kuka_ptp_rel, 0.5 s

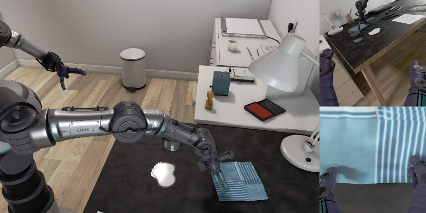R joints 96 37 -11 37 6 -34 88, 411 -513 767, 29 -29 -91, -63 -77 5, 83, tips 0 -48 96, 8 47 97, -8 47 97. L joints 121 47 21 96 34 -66 -65, 331 130 913, -4 -98 -17, -93 9 -35, 83, tips 0 50 96, 8 -49 97, -8 -49 97. Torso joints 242. Camera -118 -731 1425, 61 54 -58, 67 -75 0

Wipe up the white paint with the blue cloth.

R: PTP_REL {A1 -0.72, A2 0.11, A3 0.30, A4 -0.81, A5 0.17, A6 -0.24, A7 -0.08}
R: GRIP(83.2)
